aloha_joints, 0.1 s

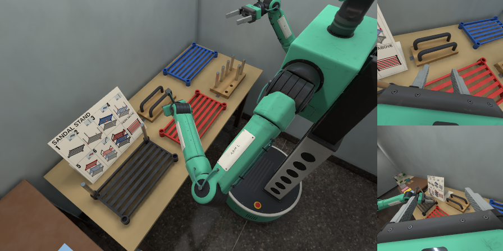R joints 19 28 -3 132 -103 64 -4, 517 -138 501, 50 86 -15, 82 -52 -24, 110. L joints 5 59 -26 117 -140 39 18, 560 311 210, 70 -34 -64, -43 -90 1, 50. Torso joints 719. Base. Camera 9 816 1074, 37 -44 -82, -77 -64 0
[0.084, 1.025, -0.454, 2.049, -2.444, 0.682, 0.311, 0.45, 0.328, 0.496, -0.045, 2.304, -1.798, 1.114, -0.066, 1.00, 0.719, 0.000, 0.000, 0.000]

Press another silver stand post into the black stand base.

[0.152, 0.957, -0.536, 2.081, -2.438, 0.732, 0.240, 0.45, 0.327, 0.496, -0.045, 2.304, -1.797, 1.113, -0.066, 1.00, 0.719, 0.000, 0.000, 0.000]
